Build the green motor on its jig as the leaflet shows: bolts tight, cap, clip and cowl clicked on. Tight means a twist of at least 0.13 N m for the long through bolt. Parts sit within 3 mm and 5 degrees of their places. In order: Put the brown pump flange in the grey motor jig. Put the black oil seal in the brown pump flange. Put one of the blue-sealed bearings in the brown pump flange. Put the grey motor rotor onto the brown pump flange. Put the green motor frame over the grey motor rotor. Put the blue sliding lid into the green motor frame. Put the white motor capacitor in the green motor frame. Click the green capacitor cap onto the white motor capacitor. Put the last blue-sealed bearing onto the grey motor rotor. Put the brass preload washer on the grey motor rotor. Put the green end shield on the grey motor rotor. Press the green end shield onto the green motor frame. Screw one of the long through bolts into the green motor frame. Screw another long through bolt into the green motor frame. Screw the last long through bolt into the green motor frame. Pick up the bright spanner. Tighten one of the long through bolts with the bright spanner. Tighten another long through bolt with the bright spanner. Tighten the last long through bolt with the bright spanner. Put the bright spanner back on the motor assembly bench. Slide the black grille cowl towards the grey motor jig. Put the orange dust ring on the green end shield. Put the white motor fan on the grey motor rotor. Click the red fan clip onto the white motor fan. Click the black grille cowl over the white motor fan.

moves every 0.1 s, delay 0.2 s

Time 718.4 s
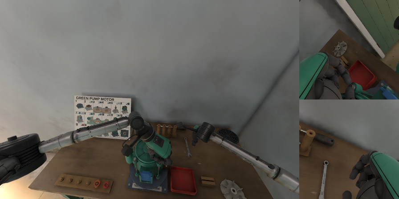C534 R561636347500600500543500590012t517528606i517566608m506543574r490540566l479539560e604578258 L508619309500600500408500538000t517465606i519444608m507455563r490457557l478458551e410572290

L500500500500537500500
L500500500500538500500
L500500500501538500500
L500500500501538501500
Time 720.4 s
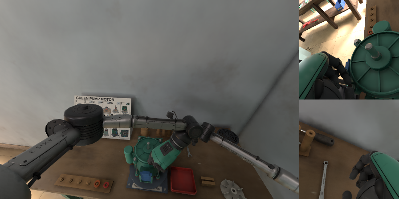C534 R561636347500600500543500590012t517528606i517566608m506543574r490540566l479539560e604578258 L507619308500600501591500541000t517465606i520444608m507455563r490457557l478458551e452557306

Lt501493496i501507496m500500499r500500499e501496501
Lt500498499i500503499m500500499r500500499
Lt500501500i500499500m500500501r500500501
Lt500502500m500500501r500500501
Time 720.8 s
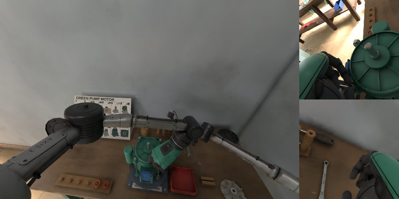C534 R561636347500600500543500590012t517528606i517566608m506543574r490540566l479539560e604578258 L507619308500600500592500540000t517465606i520445608m507455563r490457556l478458551e453555306

Lt500503500i500497500
Lt500502500
L500500500t501500500i499496500m500501502r500501501l500501501
Lt500499500m500501505r500502503l500502504
Lm500501507r500503504l500501503
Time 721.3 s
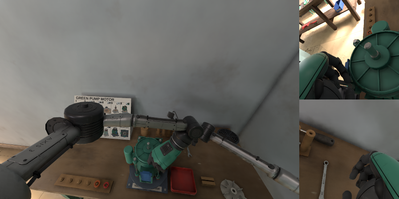C534 R561636347500600500543500590012t517528606i517566608m506543574r490540566l479539560e604578258 L508619308500600500592500540004t517467606i519442608m507455564r490457557l478458551e453555306

Lm500500506r500501506l501501505
Lm499500505r500500505
Ll500500503
Lm500500502r500500502l500500502
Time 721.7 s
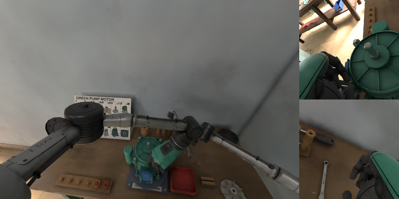C534 R561636347500600500543500590012t517528606i517566608m506543574r490540566l479539560e604578258 L508619308500600500592500540003t517466606i519439608m507456571r490460563l478460556e453555306

R500500501500503500500t500498500i500502500 L500492500500498500500t500506502i499495500r500500502e500494502
R500502502500508500500 L500477499500494500500t500508501i499493500e498484504
R500504504500513500500 L499469499500489500500l501500501e496476506
R500505505500517500500 L498472499500485500500t500503499e494475505
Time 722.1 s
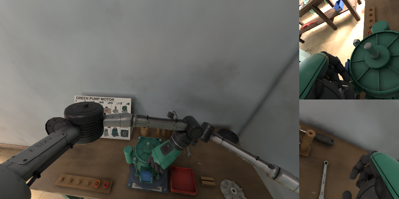C534 R561636347500600500544500590013t517527606i517567608m506543574r490540566l479539560e603579258 L508618308500600500591500541005t517468607i518438608m506457574r490460565l478460558e453554306

R500505506500519500500 L497480500499481500500e493478504
R500504506500520500500 L497482500499480500500e492483503
R501505506500519499500 L497483500500480500500
R501506506500519499500 L497483500500480500500
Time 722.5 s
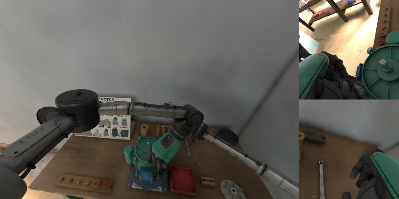C534 R561639349500600500565500576015t517526606i517568608m506543574r490540566l479539560e596582263 L507606307500600500579500561015t517474606i518432608m506456574r490460566l479461559e450543308

R501505506500519500500 L496484501500480500500
R500505505500520500500 L493488501499480500500
R500505506500520500500 L490491502499480500500
R500505506500519500500 L488494503500480500500
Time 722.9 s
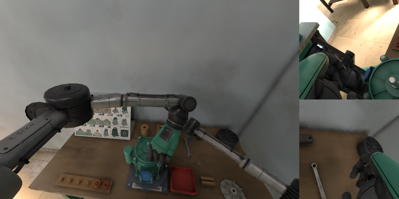C534 R561641351500600500581500559015t517526606i517568608m506543574r490540566l479539560e590584266 L506600307500600501562500578015t517474606i518432608m506456574r490460566l479461559e446542309

R501505506500519500500 L487495504500481500500e475497498
R501505506500519499500 L487496503500480500500e476496498
R500505506500519499500 L487496503500480500500
R500506505500518500500 L486497503500480500500
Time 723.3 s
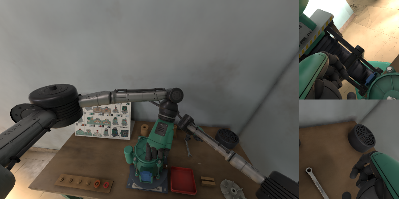C534 R562643354500600500595500531015t517526606i517568608m506543574r490540566l479539560e578585273 L501597309500600500535500594015t517474606i518432608m506456574r490460566l479461559e435541308

R500504505500517500500 L486496504500481499500
R500503504500515500500 L486496504500480499500
R500503504500512500500 L487496504499480500500
R500502503500510500500 L487496504499480500500
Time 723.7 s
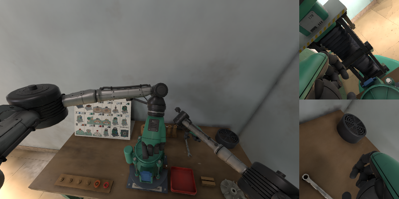C534 R562645356500600500600500507015t517526606i517568608m506543574r490540566l479539560e569584278 L495596310500600500508500600015t517474606i518432608m506456574r490460566l479461559e424542306

R500502502500507500500 L487496503500481500500e475496491
R500500501 L487495503500480500500
L486495504500480500500
L486496504500480499500
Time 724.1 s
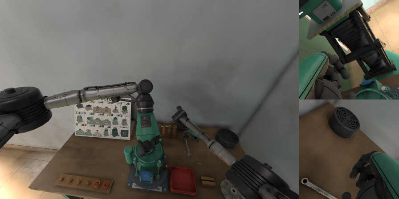C534 R562646357500600500600500495015t517526606i517568608m506543574r490540566l479539560e565582280 L491595311500600500483500599015t517474606i518432608m506456574r490460566l479461559e416542303

L486497504500480499500
L485497504500480500500
L484498505500481500500
L483499506500481500500e476496483
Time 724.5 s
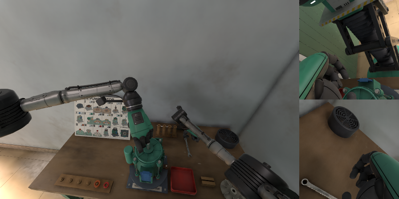C534 R562646358500600500600500494015t517526606i517568608m506543574r490540566l479539560e565582280 L484593313500600500453500588015t517474606i518432608m506456574r490460566l479461559e404541297

L483500506500480500500e478496483
L483500506500480500500e476497480
L482500506500480500500e477498479
L482499506500480500500
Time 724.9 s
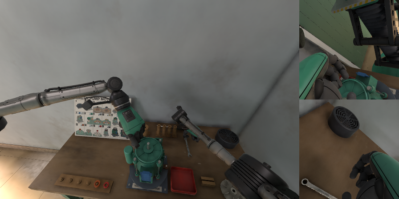C534 R562646358500600500600500494015t517526606i517568608m506543574r490540566l479539560e565582280 L478593316500600500431500572015t517474606i518432608m506456574r490460566l479461559e394540289

L482499506500480500500
L483500505500481499500
L482500506500481499500
L482500506500480500500
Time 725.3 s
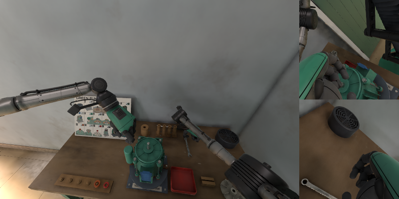C534 R562646358500600500600500494015t517526606i517568608m506543574r490540566l479539560e565582280 L470592318500600500413500550015t517474606i518432608m506456574r490460566l479461559e386539281

L482499506500480500500
L483500506500480500500
L483500506500480500500
L482500506500480500500
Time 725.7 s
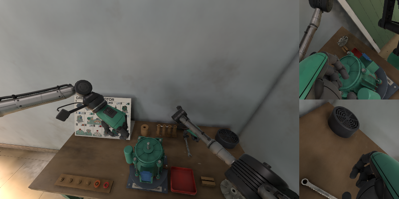C534 R562646358500600500600500494015t517526606i517568608m506543574r490540566l479539560e565582280 L463592320500600500403500524015t517474606i518432608m506456574r490460566l479461559e380539272

L482500506500480500500
L482500506500481500500
L482500506500480500500
L482500506500480500500
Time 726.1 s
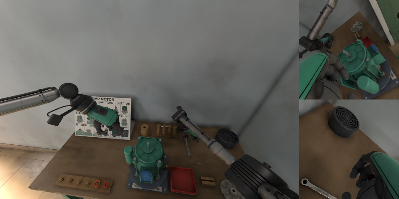C534 R562646358500600500600500494015t517526606i517568608m506543574r490540566l479539560e565582280 L457593323500600499400500500015t517474606i518432608m506456574r490460566l479461559e377538265

L481500505500480500500
L481500504501481500500
L480500504501480500500
L480500505500480500500
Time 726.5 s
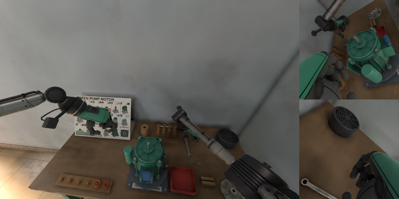C534 R562646358500600500600500494015t517526606i517568608m506543574r490540566l479539560e565582280 L449593325500600499404500472015t517474606i518432608m506456574r490460566l479461559e374537256

L480500505500480500500
L480501505500481500500
L480501504500480500500
L480500505500480500500
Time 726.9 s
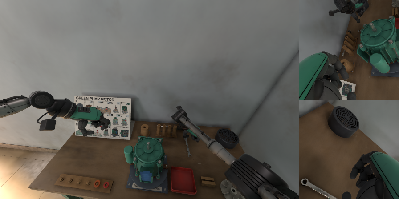C534 R562646358500600500600500494015t517526606i517568608m506543574r490540566l479539560e565582280 L441593327500600500415500447015t517474606i518432608m506456574r490460566l479461559e372536248

L481500505500480500500
L481500504500480500500
L480501504500480500500e499501488
L480501505500481500500e498502489
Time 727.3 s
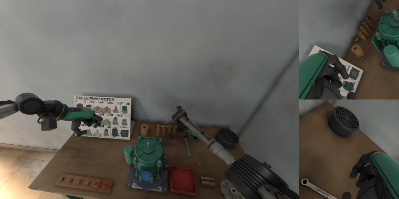C534 R562646358500600500600500494015t517526606i517568608m506543574r490540566l479539560e565582280 L432593329501600500436500423015t517474606i518432608m506456574r490460566l479461559e371535240

L482501504500483501500
L485499504500485501500
L488501502500487501500
L490500502500490500500
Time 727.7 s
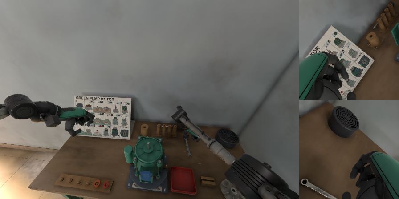C534 R562646358500600500600500494015t517526606i517568608m506543574r490540566l479539560e566582280 L425593330501600500455500411015t517474606i518432608m506456574r490460566l479461559e371535237

L493500501500493500500
hold
hold
hold
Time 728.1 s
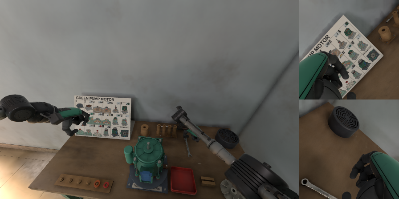C534 R562646358500600500600500494015t517526606i517568608m506543574r490540566l479539560e565582280 L421594331501600500470500405015t517474606i518432608m506456574r490460566l479461559e371535236

R500501500 L500500500
R500506500e496509498 L500505500e500499501
R500514500e492523496 L500514500e501501502
R500523499e489535494 L500524500e501506503
R500527500e487538494 L501527501e502508504
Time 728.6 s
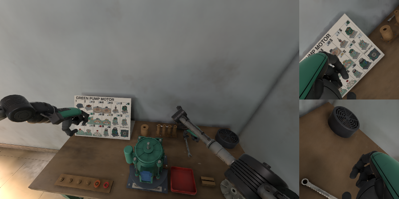C534 R562647358500600500600500494015t517526606i517568608m506543574r490540566l479539560e564584279 L420594331500600500469500405015t517474606i518432608m506456574r490460566l479461559e371534236

R500526500e487536495 L501525501e502507503
R500521500e488534495 L501521500e503506502
R501512500e489530495 L500512499e503502500
R501503500e490518496 Le503496499
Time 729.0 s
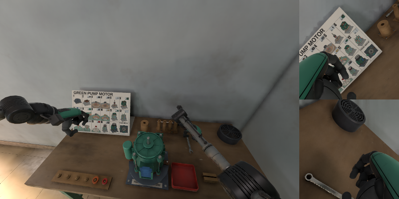C536 R562648355500600500600500494015t517526606i517568608m506543574r490540566l479539560e559589275 L420595329500600500469500405015t517474606i518432608m506456574r490460566l479461559e371527235

hold
hold
hold
hold
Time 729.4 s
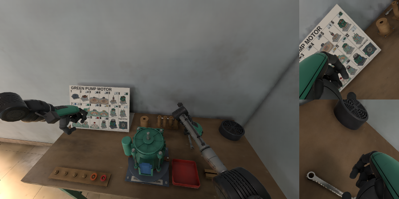C536 R562645354500600500600500494015t517526606i517568608m506543574r490540566l479539560e556589272 L420592327500600500469500405015t517474606i518432608m506456574r490460566l479461559e372521234

R500510501
R500519501500501500500
R500523500
R500521500500501500500
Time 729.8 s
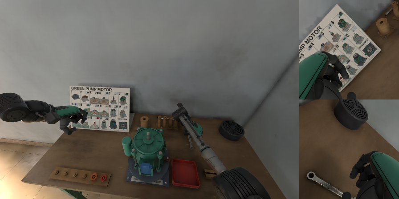C536 R562646354500600500600500494015t517526606i517568608m506543574r490540566l479539560e556589273 L420592328500600500469500405015t517474606i518432608m506456574r490460566l479461559e372522234

R501519500e500495505
R500515500e501495505
R501508500e502497503
R500503500
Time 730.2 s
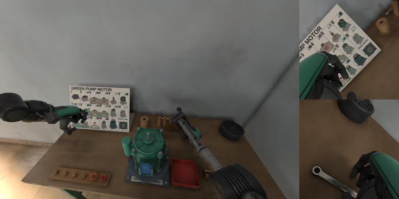C536 R562656354500600500600500493015t517526606i517568608m506543574r490540566l479539560e554587275 L420593328500600500469500405015t517474606i518432608m506456574r490460566l479461559e372522234

hold
hold
hold
R500501500
R500504500
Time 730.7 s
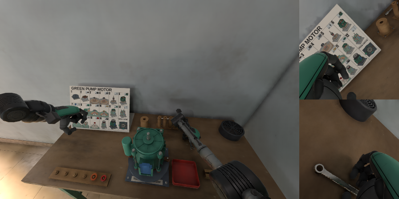C536 R562657354500600500600500493015t517526606i517568608m506543574r490540566l479539560e554587275 L420593328500600500469500405015t517474606i518432608m506456574r490460566l479461559e372522234

R500506500
R500506500
R500499500
hold
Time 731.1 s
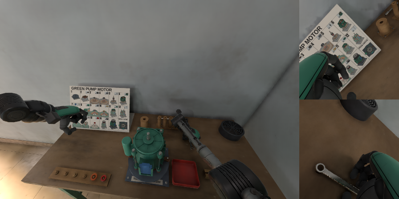C536 R562658355500600500600500493015t517526606i517568607m506543574r490540566l479539560e554586276 L420593328500600500469500405015t517474606i518432608m506456574r490460566l479461559e372522234

hold
hold
hold
hold
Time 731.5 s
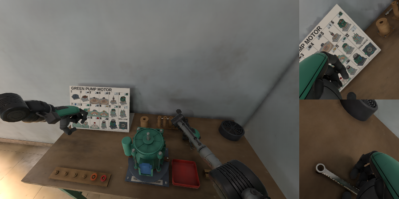C536 R562658354500600500600500493015t517526606i517568607m506543574r490540566l479539560e554586276 L420593328500600500469500405015t517474606i518432608m506456574r490460566l479461559e372522234

Rt500504500i500497500
Rt500505500i500495500
hold
Ri501495500
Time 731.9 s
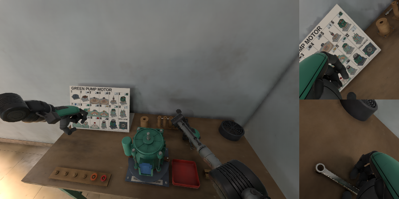C536 R562658354500600500600500493012t517528606i517567608m506543574r490540566l479539560e554586276 L420593328500600500469500405015t517474606i518432608m506456574r490460566l479461559e372522234

Ri501495500
Rt500502500i500495500
Rt500503500i500495500
Rt500504500i500495500
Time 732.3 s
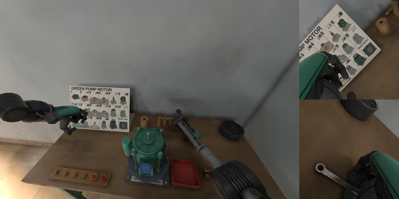C536 R562658354500600500600500493006t517531606i518560608m506543574r490540566l479539560e554586276 L420593328500600500469500405015t517474606i518432608m506456574r490460566l479461559e372522234

Ri501495500
Rt501503500i501495500
R500501499t501500499i501499499
Rt501503497i501497497m500500497r500500497l500500498
Ri500497497
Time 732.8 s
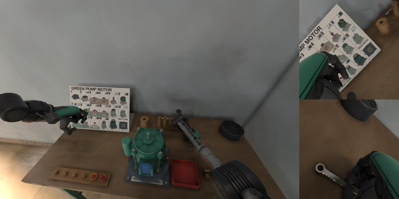C536 R562658355500600500600500493000t517534607i519555609m506543574r490540566l479539560e554586276 L420593328500600500469500405015t517474606i518432608m506456574r490460566l479461559e372522234

Rt500504498i500496498m500500497r500500497l500500497
R500501500t500503499m500500497r500500497
Rm500500497l501501498
Rm500500497r500500497l501501498
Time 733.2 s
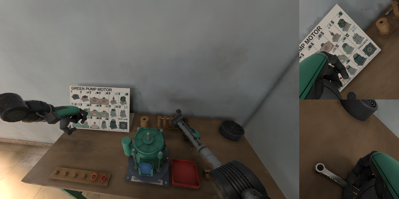C536 R562658354500600500600500493000t518535606i519556608m506543571r490540563l479540557e554586276 L420593328500600500469500405015t517474606i518432608m506456574r490460566l479461559e372522234

hold
Rm500500497r500501498l500500498
hold
hold
Ri501495498m500501499r500501498l500501499
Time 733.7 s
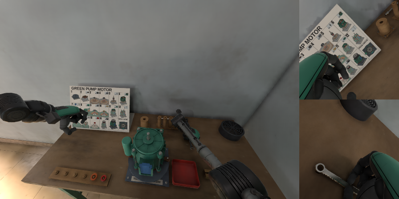C536 R562658354500600500600500493000t517535606i519556608m507543566r490541559l479540554e554586276 L420593328500600500469500405015t517474606i518432608m506456574r490460566l479461559e372522234

hold
hold
R500496500
R500490499
R501485500
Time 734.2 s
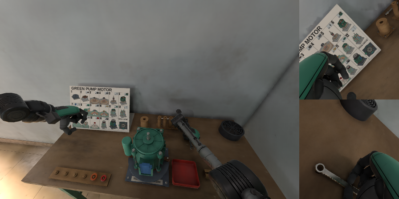C536 R562658354500600500600500493000t518535606i519555608m507544565r490542557l478541552e554587276 L420593328500600500469500405015t517474606i518432608m506456574r490460566l479461559e372522234

R501484500
R500484500
R499485500
R500491500
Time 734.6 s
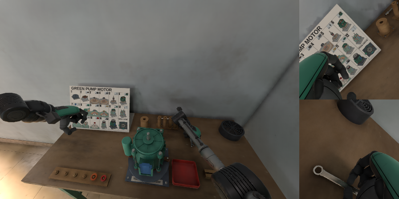C536 R562652354500600500600500493000t517534607i519554607m507544565r490542557l478541552e555588274 L420593328500600500469500405015t517474606i518432608m506456574r490460566l479461559e372522234

hold
hold
hold
R500499500
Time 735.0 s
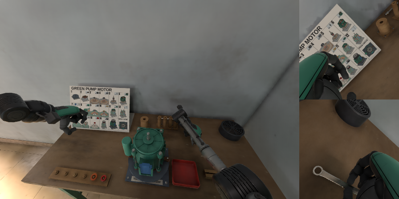C536 R562650354500600500600500493000t517534607i519554607m507544565r490542557l478541552e556588274 L420593328500600500469500405015t517474606i518432608m506456574r490460566l479461559e372522234

hold
L500499500
R500495500e497496499 L500495500e500494500
R500487500e494488498 L500488500e500485500
R500479500e491479498 L500480499e500477500
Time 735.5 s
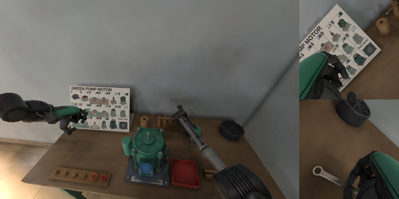C536 R562649354500600500600500493000t517534607i519554607m507544565r490542557l478541552e556588274 L420593328500600500469500405015t517474606i518432608m506456574r490460566l479461559e372522234

R500474500e491475498 L500474499e500474499
R500473499e493475498 L500472499e500474499
R499476499e494475498 L500476500e500477499
R500478500e495475499 L500478500e500478500
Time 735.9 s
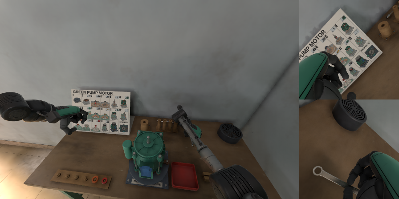C535 R562648356500600500600500493000t517534607i519554607m507544565r490542557l478541552e554588275 L420592329500600500469500405015t517474606i518432608m506456574r490460566l479461559e372521236

R500480500e495475500 L500480500e499479500
R500479500e496475499 L500480500e500479500
R500479499e496475499 L500479500e500478500
R500480500e496475500 L500479500e500478501
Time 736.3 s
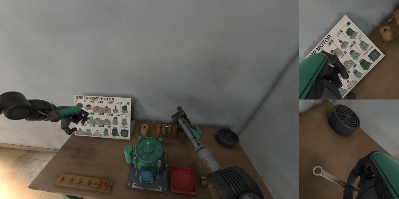C534 R562648358500600500600500493000t517534607i519554607m507544565r490542557l478541552e552587277 L421591331500600500469500405015t517474606i518432608m506456574r490460566l479461559e372521237

R500481500t500504497i500498499r500501500e496476500 L500481500e500478501
R500482500e495477500 L500483500e500479501
R500486499e495476500 L500486500e500480502
Re496484500 Le500487502
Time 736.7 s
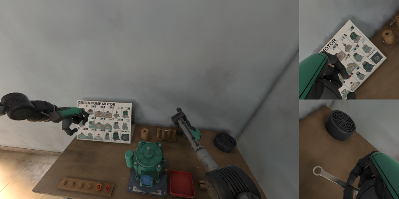C533 R562649360500600500600500493000t517534607i519554607m507544565r490542557l478541552e550585278 L421592333500600500469500405015t517474606i518432608m506456574r490460566l479461559e372520239

hold
hold
hold
hold
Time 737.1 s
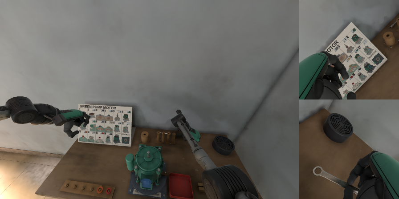C533 R562652360500600500600500493000t517534606i519554607m507544565r490542557l478541552e549586279 L421595333500600500469500405015t517474606i518432608m506456574r490460566l479461559e372522241

hold
R503497497499497501500
R506495492499493502500
R509493487498488503500e520524476
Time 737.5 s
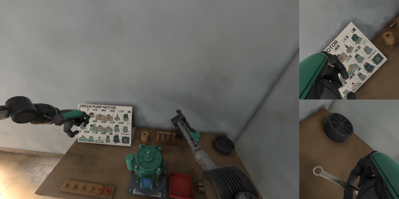C533 R562652360500600500600500493000t517534606i519554607m507544565r490542557l478541552e549586278 L421595333500600500469500405015t517474606i518432608m506456574r490460566l479461559e372522240

R510491483498484504500e525525472
R512490481497482505500
R512489480497481505500
R512490480497481505500e527513473 L500499500
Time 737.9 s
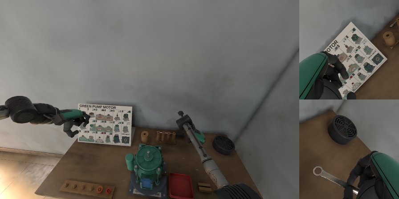C533 R566649354496600497599504511000t517534606i519554607m507544565r490542557l478541553e556594270 L421595333500600500469500405015t517474606i518432608m506456574r490460566l479461559e372522240

R512490480497481505500e532509476
R512489480496481505500e531506478
R512490480496481505500e527505478
R512489481496482505500
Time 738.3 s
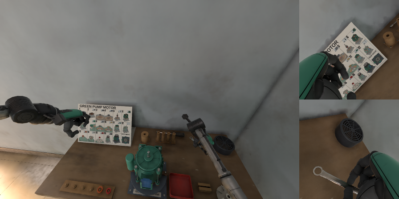C533 R570645346491599491592512536000t517535606i519554607m507544565r490542557l478541552e567600259 L421595333500600500469500405015t517474606i518432608m506456574r490460566l479461559e372522240

R512489481497482505500
R512489481497481505500
R512490480497481505500
R512490480496481505500
